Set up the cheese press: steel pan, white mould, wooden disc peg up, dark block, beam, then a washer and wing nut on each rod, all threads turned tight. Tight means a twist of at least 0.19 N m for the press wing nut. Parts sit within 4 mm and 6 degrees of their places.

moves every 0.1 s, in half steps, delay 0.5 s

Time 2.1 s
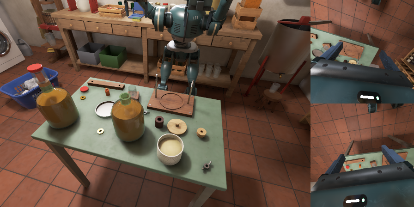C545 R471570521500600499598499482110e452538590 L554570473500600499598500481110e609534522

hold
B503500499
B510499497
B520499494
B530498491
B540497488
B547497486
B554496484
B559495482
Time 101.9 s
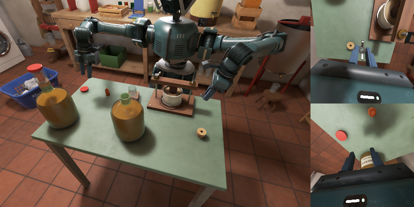C545 R405622430486597480582500443046e398583514 L554610377473596511539501592021e629567414

L497508546e510506508
L497504521501504502500
L500502507
hold
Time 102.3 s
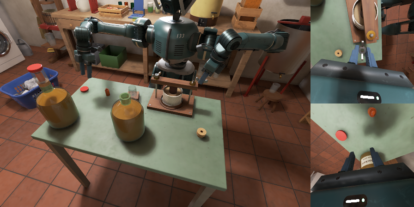C545 R405622430486597480582500443046e398583514 L554608402477596517560500580021e635568420

hold
L500500500
hold
hold
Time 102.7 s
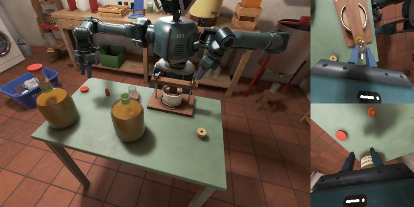C545 R405622430486597480582500443046e398583514 L554609410478596519564500576021e637569422

L488502501
L476504504
L472508505
L475510502
L484510501
L496512501
L500514500
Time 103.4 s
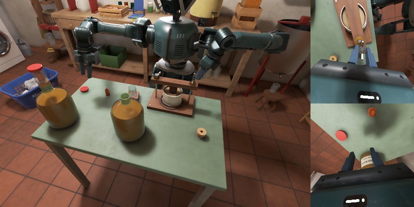C545 R405622430486597480582500443046e398583514 L553610410478596519565500576021e636569421

L500512500
L500512500
L500512500
hold
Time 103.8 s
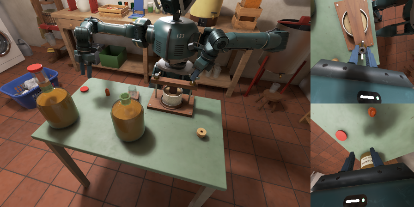C545 R405622430486597480582500443046e398583514 L548611411478596519565500576021e633567418

hold
L500504500499524498500
L500504500500552500500e480490485
L500504500500570500500
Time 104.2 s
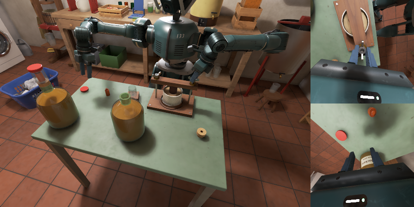C545 R405622430486597480582500443046e398583514 L548614411478596519565500576021e633568418

L502504499500582500500
R499500498 L502504499500590500500e458490470
L502502499500588500500
L502502499500578500500
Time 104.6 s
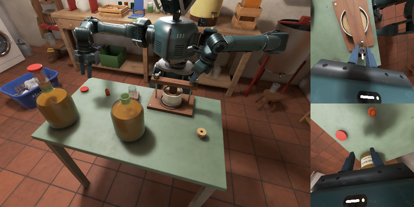C545 R405622430486597480582500443046e398583514 L548615411479596520570500572020e632568417

L499502498500562500500
L499502498500536500500e482494491
L499502498500512500536
hold
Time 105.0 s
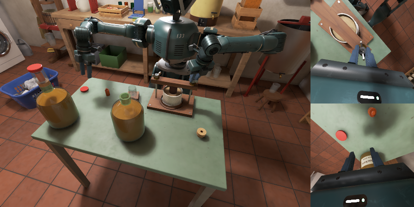C545 R405622430486597480582500443046e398583514 L548615411494596528598500521020e625566412

hold
hold
hold
hold
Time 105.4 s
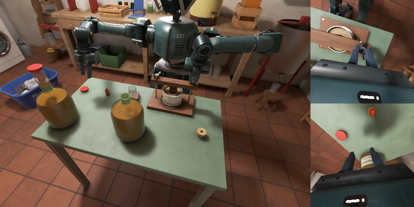C545 R405622430486597480582500443046e398583514 L548615411507596528597500476020e619565408

hold
hold
L490502492
L479504483500498500500
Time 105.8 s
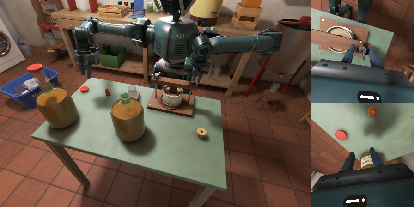C545 R405622430486597480582500443046e398583514 L548615411507596528597500476047e618564408

L470502470496490501500
L464500464489482502500
L458500477488478503500
L456500496488476503500e474480498
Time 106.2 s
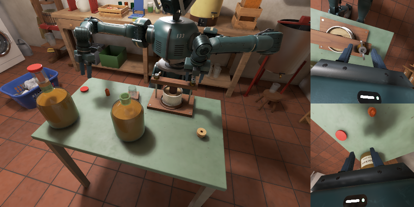C545 R405622430486597480582500443046e398583514 L548615411507596528597500476056e618564408

L461500517488476501500e479474502
L471500536488478501500e487476506
L488500547488478501500
L506500549488476501500
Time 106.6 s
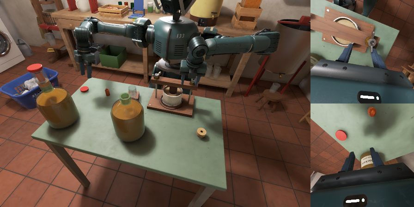C545 R405622430486597480582500443046e398583514 L541616405504597524599500485056e613563406

L522500540488476501500
L536500524490478499500
L544500504491478497500
L547500483491476497500
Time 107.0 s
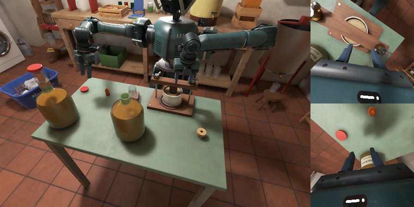C545 R404622430486597480582500443046e398582514 L534616410500599516600500502056e609559406

L542500462491476497500e537508519
L534502446492476496500e523506513
L515500439496478498500
L497500442499478498500
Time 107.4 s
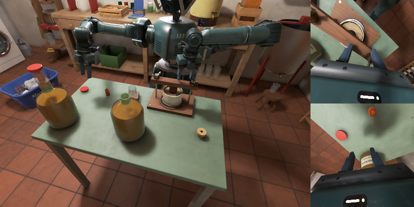C545 R404622430486597480582500443046e398583514 L539616417498600507598501519055e614557410

L477500455499478498500
L464500471499478498500
L457500493498478501500
L456500513498476501500
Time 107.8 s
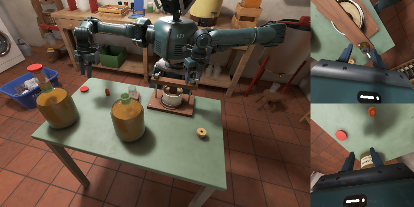C545 R405622430486597480582500443046e398583514 L547616408500600500593500537056e622558414

L464500532500476500500e467474498
L476500543500478500500e479474505
L495500547498478501500
L515500540500478500500
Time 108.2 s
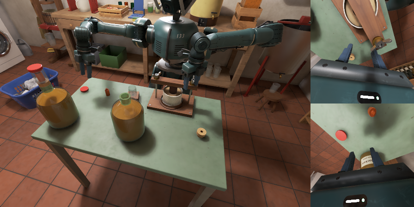C545 R405622430486597480582500443046e398583514 L542616400501600500585499552056e617558411

L536500529501476502500
L551502514501476502500
L556502494502478499500
L555500475502478499500
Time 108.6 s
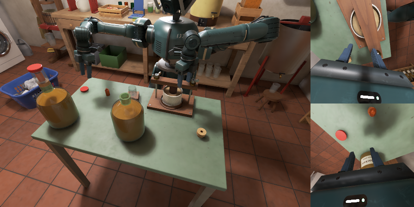C545 R404622430486597480582500443046e398583514 L535616407500600500575500566055e610553410

L546500457500478500500e538520518
L531500450499478498500
L508500451499476498500
L487502456500476500500
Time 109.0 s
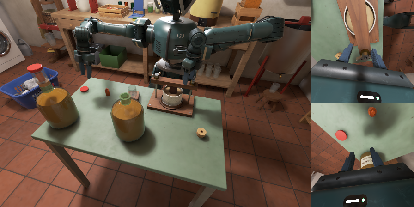C545 R404622430486597480582500443046e398583514 L543616411499600500562501579055e617554414

L467502469500478500500
L454500485500478500500
L450498505499478498500
L456500520498476501500
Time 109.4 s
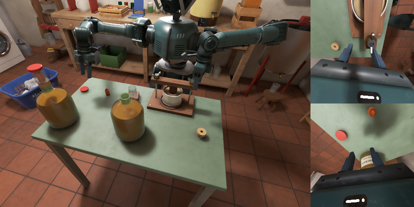C545 R405622430486597480582500443046e398583514 L552616402500600500547500588056e626558417

L470500535498476501500e476476504
L490500543500478500500e493478512
L513500544500478500500
L534500540500478500500
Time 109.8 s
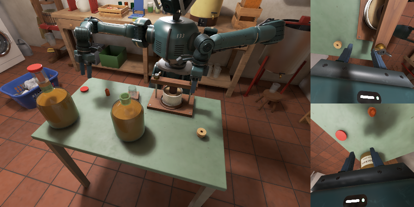C545 R405622430486597480582500443046e398583514 L544617397500600500531500595056e619556413

L551500526500476500500
L561500512503476501500
L560502493502478499500e561548515
L554502476500478500500
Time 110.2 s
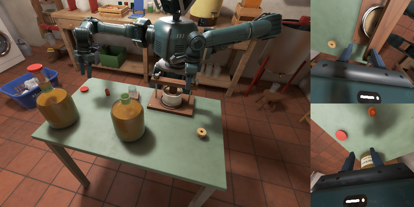C545 R404622430486597480582500443046e398583514 L540617405500600499514501599055e613551413

L536502464500478500500
L514500457501478497500
L490500456501478497500
L472500461500476500500
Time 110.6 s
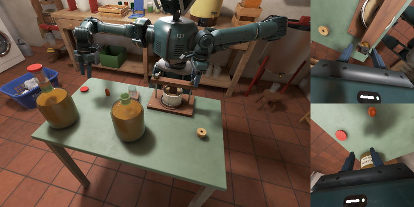C545 R404622430486597480582500443046e398583514 L551617409500600500496500600056e624554418

L458500477498476501500
L452500494498478501500
L455500511500478500500e459468489
L466500528500478500500
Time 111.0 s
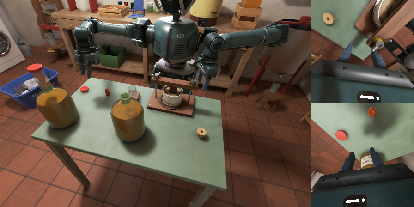C545 R405622430486597480582500443046e398583514 L557617401500600500479500598056e630561419

L486500543500476500500
L505500550500478500500
L526500550500488500500
L545500542500496500500
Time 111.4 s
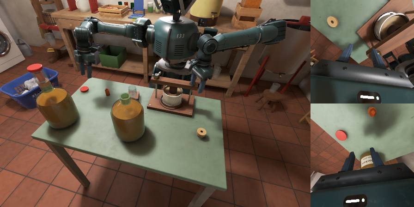C545 R405622430486597480582500443046e398583514 L548617397500600500462500593055e622556415

L555500521e558546519
L552500501
L532502493
L508500497
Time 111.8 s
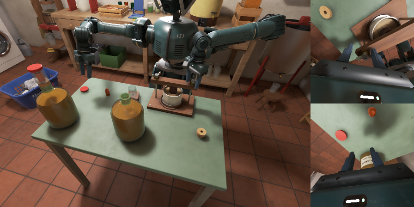C545 R405622430486597480582500443046e398582514 L546617406500600500448500585055e619552416

L482500502
L462500504
L457500505
L463498506
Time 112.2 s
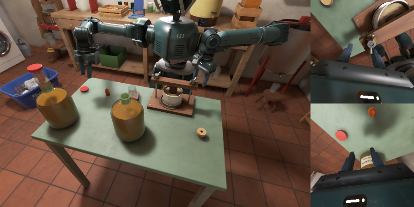C545 R405622430486597480582500443046e398583514 L557617410500600500447500585056e631560420

L478500503
L491500501
hold
hold
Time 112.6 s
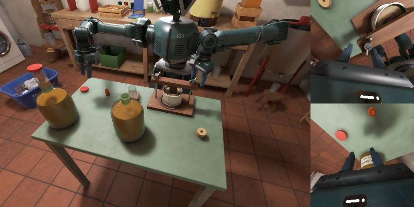C545 R405622430486597480582500443046e398583514 L552617410501600500447500585056e628558419

L500500500500500500460
L500500500500500500460
L502500499500500500460
L502500499500500500460
L500500500500500500465
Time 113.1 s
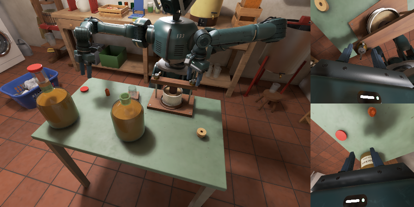C545 R405622430486597480582500443046e398583514 L548617411501600500447500585056e623555416

hold
hold
hold
L498500501500502500500
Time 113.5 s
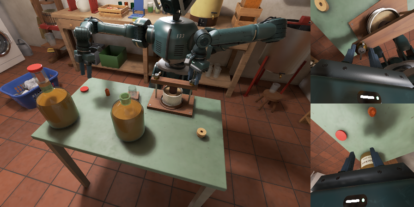C545 R405622430486597480582500443046e398583514 L548617411500600500447500585035e623555416

L498500501500518500500
L500500500501538502500
L500500500501560502500e502508496
L500500500500580500500
L498500501500588500500
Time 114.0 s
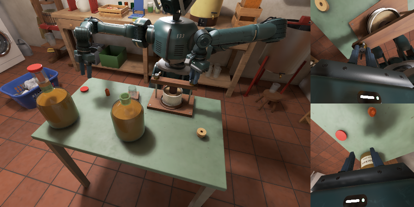C545 R405622430486597480582500443046e398583514 L548617411501600500447500585021e623555416

L498500501500588500500
L498500501501584502500e502510496
L501500502501576502500
L503500501500566500500
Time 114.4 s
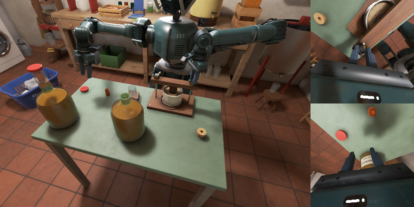C545 R405622430486597480582500443046e398583514 L548617411500600500480500598021e623556416

L502500499502558499500
L502500499502550499500
L500500500500540500500
L500500500500522500500
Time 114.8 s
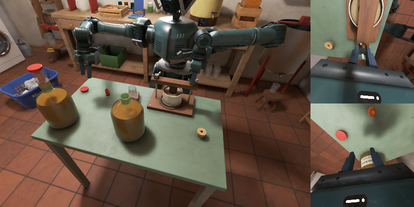C545 R404622430486597480582500443046e398583514 L548617411500600500543500590020e623559414

L500500500500508500500
hold
hold
L500500500500508500500
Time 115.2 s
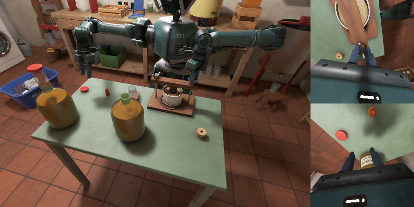C545 R405622430486597480582500443046e398583514 L548617411500600500575500566021e624562413

L500500500500514500500
L500500500500516500500e499496503
L500500500500516500500
L500500500500512500500
hold
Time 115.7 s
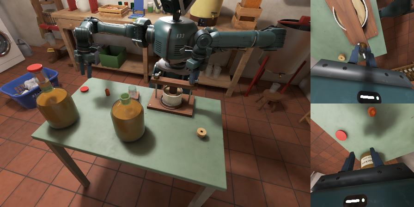C545 R405622430486597480582500443046e398583514 L548617411500600500579500562021e624563413

hold
L500500500500502500525
hold
hold
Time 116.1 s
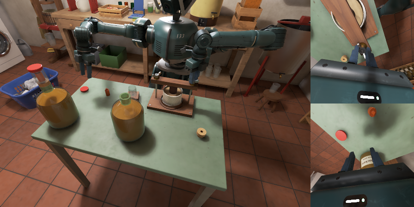C545 R405622430486597480582500443046e398583514 L548617411500600500585500553021e624562413

hold
hold
hold
L500496500
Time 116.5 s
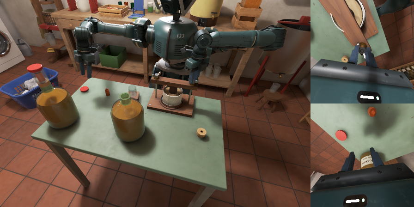C545 R405622430486597480582500443046e398583514 L548617411500600500585500552024e624562413

L500482500
L502466499
L507462486500502500500
L515464468500506500500
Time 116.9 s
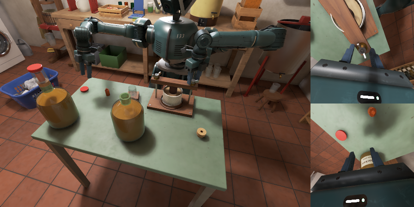C545 R405622430486597480582500443046e398583514 L548617411500600500586500551046e624562413

L527468443500518500500
L536474425500530500500
L539480415500540500500e511514502
L539480415500546500500e506508501
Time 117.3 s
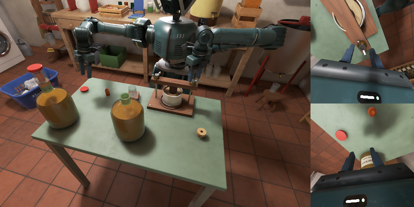C545 R405622430486597480582500443046e398583514 L548612410500600500586500551046e624561413

L541478414499548498500
L539476415499548498500
L540464423500544500500
L537454434500538500500
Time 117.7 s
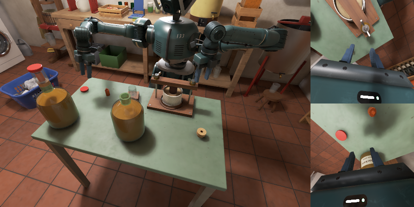C545 R405622430486597480582500443046e398583514 L554605397499600500593501536046e627564414

L531458453497526499500
L520468469497514499500
L510482486500506500500
hold
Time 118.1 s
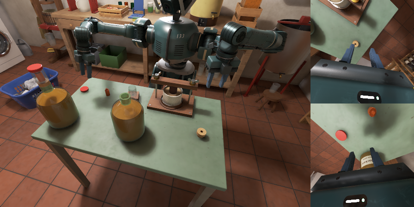C545 R405622430486597480582500443046e398583514 L563600378500600500600500501046e627566414

hold
hold
hold
hold
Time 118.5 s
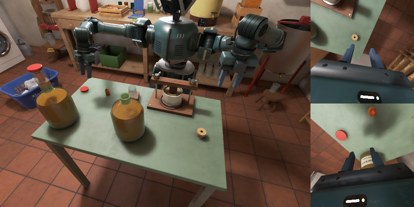C545 R405622430486597480582500443046e398583514 L569592369499600500599501484046e625564412

hold
hold
hold
hold
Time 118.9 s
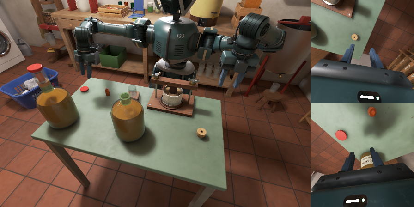C545 R405622430486597480582500443046e398583514 L569591369500600500599500484046e624564412

hold
hold
hold
hold
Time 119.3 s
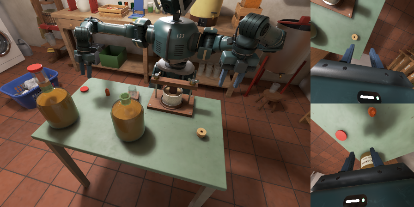C545 R405622430486597480582500443046e398583514 L569591369500600500599500484046e624564412

done
